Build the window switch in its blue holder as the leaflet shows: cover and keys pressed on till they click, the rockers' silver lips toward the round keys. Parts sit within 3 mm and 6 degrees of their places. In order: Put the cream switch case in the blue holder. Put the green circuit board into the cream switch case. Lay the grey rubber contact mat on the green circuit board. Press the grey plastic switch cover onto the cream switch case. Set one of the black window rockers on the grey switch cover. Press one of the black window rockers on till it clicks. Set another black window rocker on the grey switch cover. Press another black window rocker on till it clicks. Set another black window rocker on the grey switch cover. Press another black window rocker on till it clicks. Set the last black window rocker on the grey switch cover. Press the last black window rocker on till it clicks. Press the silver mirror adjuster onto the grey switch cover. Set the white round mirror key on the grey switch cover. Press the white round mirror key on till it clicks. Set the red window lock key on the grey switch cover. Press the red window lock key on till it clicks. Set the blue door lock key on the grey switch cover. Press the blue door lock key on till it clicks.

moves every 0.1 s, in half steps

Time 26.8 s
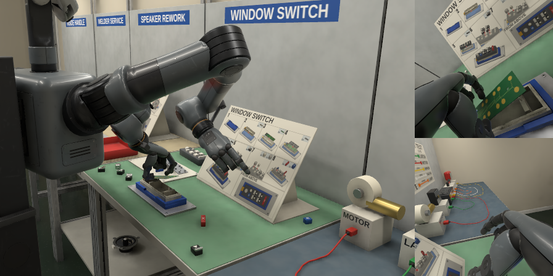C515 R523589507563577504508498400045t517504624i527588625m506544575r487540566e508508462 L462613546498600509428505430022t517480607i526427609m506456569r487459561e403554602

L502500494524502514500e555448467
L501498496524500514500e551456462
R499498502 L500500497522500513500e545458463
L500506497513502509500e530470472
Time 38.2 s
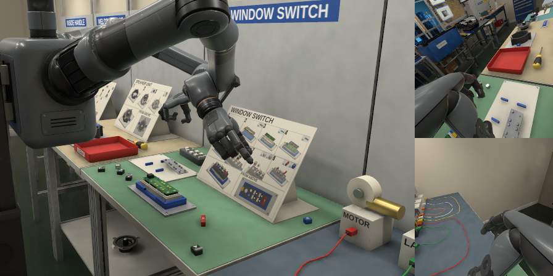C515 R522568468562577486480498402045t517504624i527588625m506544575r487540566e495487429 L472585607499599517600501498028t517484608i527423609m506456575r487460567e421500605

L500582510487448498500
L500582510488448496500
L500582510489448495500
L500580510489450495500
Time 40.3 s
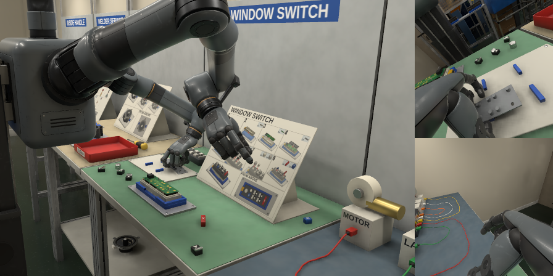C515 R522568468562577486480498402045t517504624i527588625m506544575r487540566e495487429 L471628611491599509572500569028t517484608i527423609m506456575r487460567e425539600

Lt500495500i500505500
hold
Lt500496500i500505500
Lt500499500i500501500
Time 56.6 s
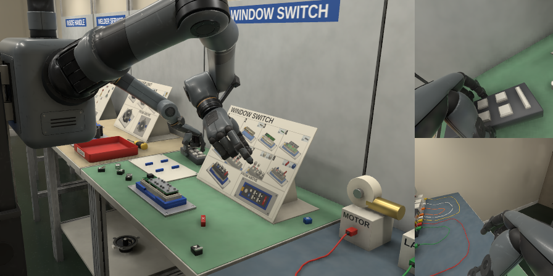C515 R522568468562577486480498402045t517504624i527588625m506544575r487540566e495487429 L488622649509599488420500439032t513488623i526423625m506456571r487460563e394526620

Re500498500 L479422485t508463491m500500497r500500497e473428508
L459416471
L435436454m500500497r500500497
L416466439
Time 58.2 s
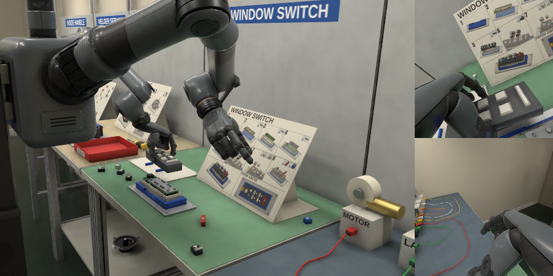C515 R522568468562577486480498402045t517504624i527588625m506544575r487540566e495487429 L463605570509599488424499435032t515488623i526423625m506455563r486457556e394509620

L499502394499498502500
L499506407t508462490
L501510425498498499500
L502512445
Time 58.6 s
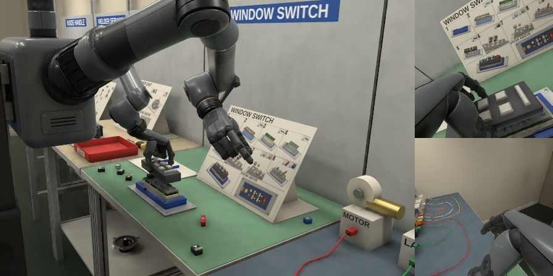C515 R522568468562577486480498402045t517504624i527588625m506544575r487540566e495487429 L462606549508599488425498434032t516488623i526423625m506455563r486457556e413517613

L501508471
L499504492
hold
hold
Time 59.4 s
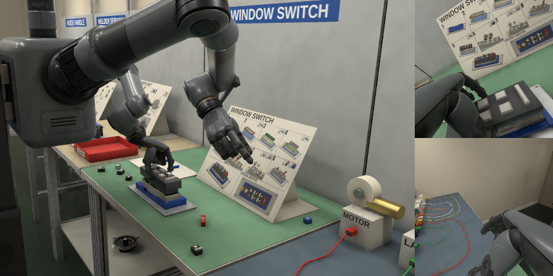C515 R522568468562577486480498402045t517504624i527588625m506544575r487540566e495487429 L462609545508599488426498432032t517488623i526423625m506455563r486457556e417522610

L499518502
L499512502
L500506500
hold
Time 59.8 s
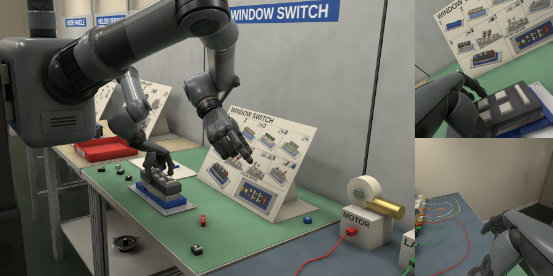C515 R522568468562577486480498402045t517504624i527588625m506544575r487540566e495487429 L462613545508599488426498432032t517488623i526423625m506455563r486457556e418524610

hold
hold
L497500500
hold
L498500499
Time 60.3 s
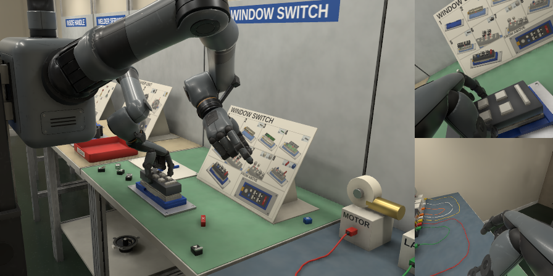C515 R522568468562577486480498402045t517504624i527588625m506544575r487540566e495487429 L462613545508599488426498432032t517488623i526423625m506455563r486457556e418524610

hold
L500504500
L500508500
hold
hold
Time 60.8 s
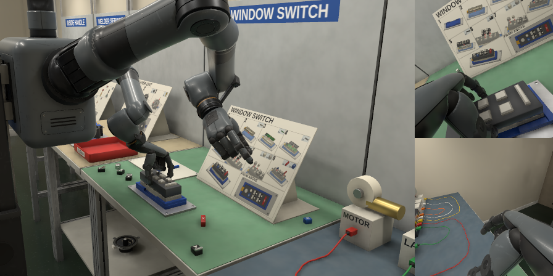C515 R522568468562577486480498402045t517504624i527588625m506544575r487540566e495487429 L462614545508599488426498432032t517488623i526423625m506455563r486457556e418525609

hold
L500506500503500500500
L500512500
L500514500
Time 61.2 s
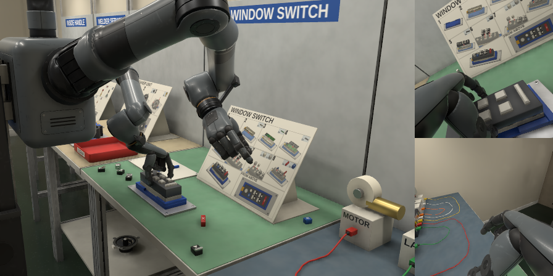C515 R522568468562577486480498402045t517504624i527588625m506544575r487540566e495487429 L462615545508599489426499432032t517488623i526423625m506455563r486457556e418525609

L500518500
L499522502
L499526502t503463491
hold
hold
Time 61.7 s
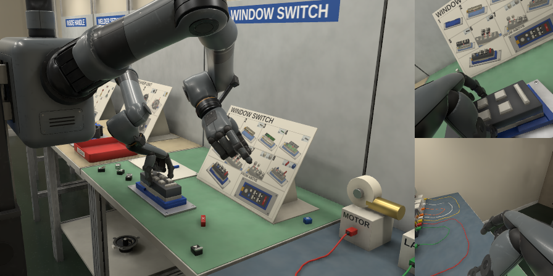C515 R521568468562577486480498402045t517504624i527588625m506544575r487540566e495487430 L462615545509599489426499432032t516488623i526423625m506455563r486457556e418526609

hold
L499510502t502481498i499519496
L499500502t501500500i500501500
L499498502502500501500t500501500i500499500
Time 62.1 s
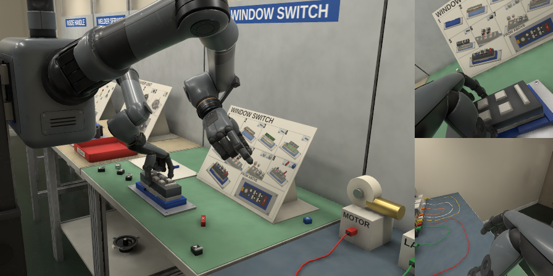C515 R522568468562577486480498402045t517504624i527588625m506544575r487540566e495487429 L462615545508599489427498432035t516490623i526422625m506455563r486457556e418525609

L497496500t500501500i500499500
L498488499t500501500i500498500
L498478499t500502500i500498500
L500470500t501507500i501492500m500501504r500502504
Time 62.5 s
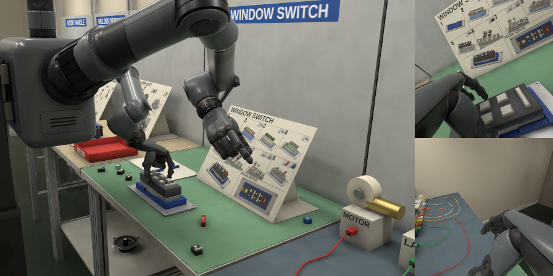C515 R522568468562577486480498402045t517504624i527588625m506544575r487540566e495487429 L462612545508599489427499432038t516492623i527419625m506455563r486457556e418524609

L500468500i501491500m500500506r500503506
L500480500t501504500i501494500m500500506r500502507
Lm500500506r500501506
Lt500499500m500500505r500500505
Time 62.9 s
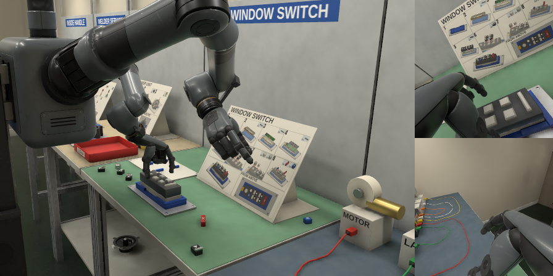C515 R522568468562577486480498402045t517504624i527588625m506544575r487540566e495487429 L462608545508599489427499432047t517497623i527412625m506456570r487460563e418521610

L500500500m500501505
L499496502t500496500i500504500
L494480505500498500500t500491500i499509500
L486466510498492499500t500488500i499513500
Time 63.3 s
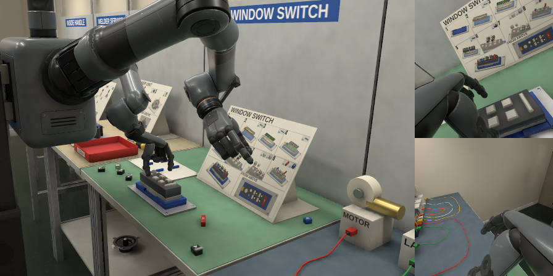C515 R522568468562577486480498402045t517504624i527588625m506544575r487540566e495487429 L461605546509599489428499431037t517491623i527418625m506457575r487460566e417520610

L479470517497482498500t500489500i499511500
L472480522493470495500t500492500i499505500
L466488527492458494500t500500501i500503499
L461490531491452491500t501489499i499514497m500500498r500500498
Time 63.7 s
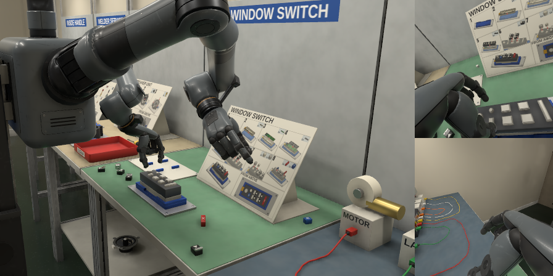C515 R522568468562577486480498402045t517504624i527588625m506544575r487540566e495487429 L456601550514598487444497417025t517483623i526426625m506457575r487460566e412519613

L457492533492450490500t500499500i500501500m500499500r500500501e480508511
L454494534494450491500t501493499i500505500r500501500e495488504
L455496532494450491500t500503501i501493502m500500501r500500501e504480498
L457498533495448489500t500502500e505480496
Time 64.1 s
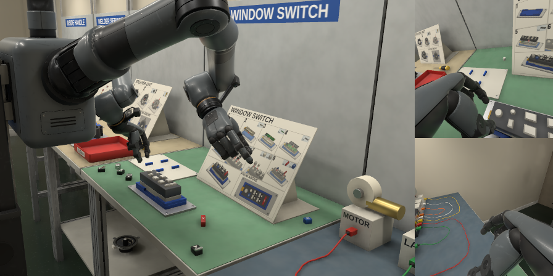C515 R522568468562577486480498402045t517504624i527588625m506544575r487540566e495487429 L446599558527596490483494402019t517479624i526430625m506456575r487460566e409517615

L457500533496448488500e507476497
L457500533498450489500e509478494
L457500533500450490500e508480496
L457500533500448490500e506482495
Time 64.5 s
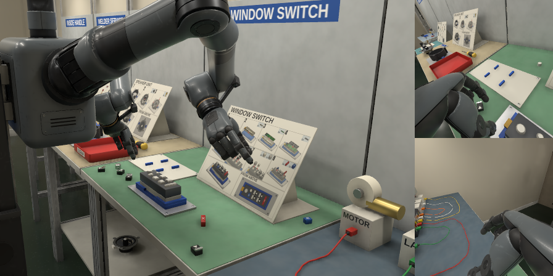C515 R522568468562577486480498402045t517504624i527588625m506544575r487540566e495487429 L436599566536593501522492403022t517481623i526427625m506456575r487460567e410513614

L458500532501448488500e508478496
L458502532501448488500e507480493
L458502532504448488500e506484495
L458504532505450489500e506484495
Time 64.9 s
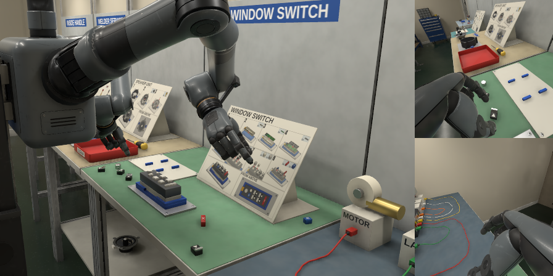C515 R522568468562577486480498402045t517504624i527588625m506544575r487540566e495487429 L428599573541590516553491416023t517481623i526427625m506456575r487460567e411509613

L458506532504450491500e498486499
L459506530504448491500e483500510
L459510530507448490500
L462514530509448491500
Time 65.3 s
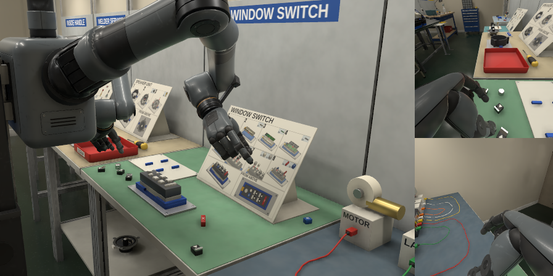C515 R522568468562577486480498402045t517504624i527588625m506544575r487540566e495487429 L418601581536585538583489446023t517481623i526427625m506456575r487460567e408509615

L464518531507448493500
L463522528507450493500
L467526526509450494500
L468530524509450494500
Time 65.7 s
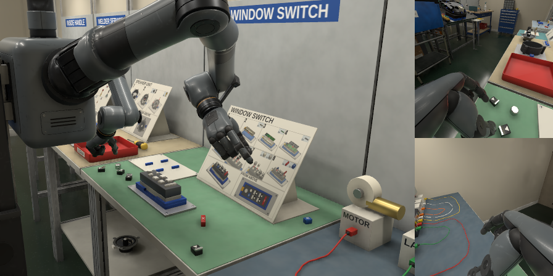C515 R522568468562577486480498402045t517504624i527588625m506544575r487540566e495487429 L410606588521581555597487481023t517481623i526427625m506456575r487460567e402515618

L472536522511450495500
L476540520510450497500
L484540516510454497500
L489540512508458499500
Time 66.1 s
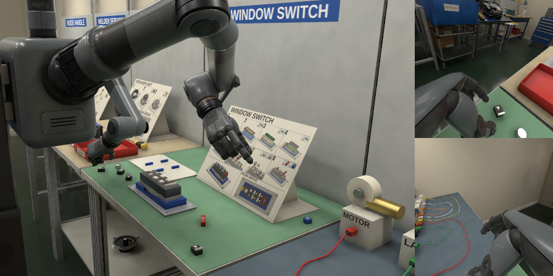C515 R522568468562577486480498402045t517504624i527588625m506544575r487540566e495487429 L405614592503576565598485513023t517481623i526427625m506456575r487460567e397522620

L490538508506470499500
L490532508503484500500
L495520504500494500500
L499506502500498500500
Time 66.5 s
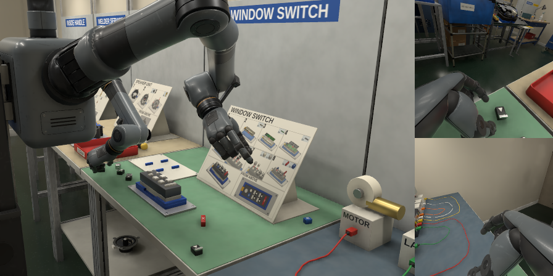C515 R522568468562577486480498402045t517504624i527588625m506544575r487540566e495487429 L403621594493574567595484528023t517481623i526427625m506456575r487460567e397526619

hold
hold
L495506518499498502500t500499500i500501499
L488514538499494502500i500501500
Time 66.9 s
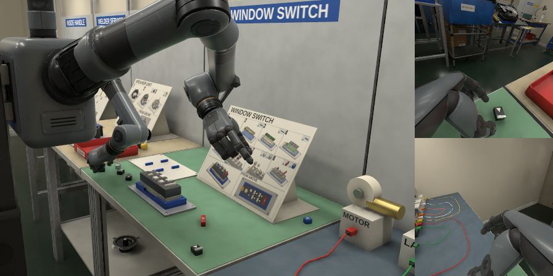C515 R522568468562577486480498402045t517504624i527588625m506544575r487540566e495487429 L402621597491574567595485529022t517480623i526428625m506456575r487460567e396526620

L486520544499492502500i500501500
L489522536498494503500t500499500e487494505
L494524523499494502500
L500522510
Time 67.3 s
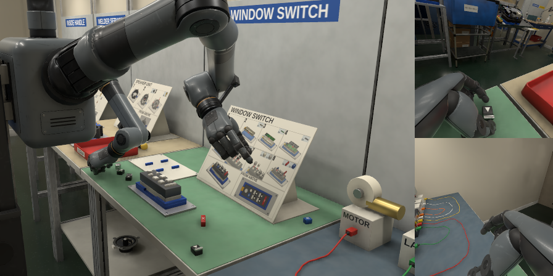C515 R522568468562577486480498402045t517504624i527588625m506544575r487540566e495487429 L400626603487574565593487534021t517479623i526428625m506456575r487460567e393526621

L500512503
hold
hold
L498500499t500498500i500503500
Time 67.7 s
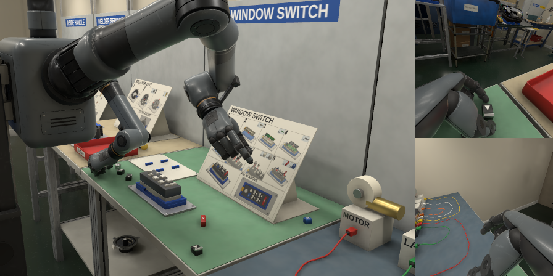C515 R522568468562577486480498402045t517504624i527588625m506544575r487540566e495487429 L400627604487574565593486534021t517479623i526428625m506456575r487460567e393527620

Lt500496500i500505500
Li500505500
L500500500t500496500i500505500
Lt500497500i500505500
